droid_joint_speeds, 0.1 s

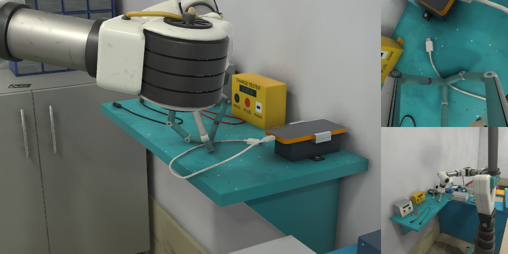R joints 86 39 -83 113 -116 82 57, 544 -42 -16, 36 11 -93, -89 -27 -37, 0, tips 0 -3 168, 5 3 168, -5 3 168. Torso joints 273. Camera 190 -1012 375, 29 91 -31, 95 -31 -1

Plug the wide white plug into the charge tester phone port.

[0.00, 0.00, 0.00, 0.00, 0.00, 0.00, 0.00, 0.99, 0.000, 0.000, 0.000, 0.000, 0.000, 0.000, 0.000, 0.000, 0.000, 0.000]
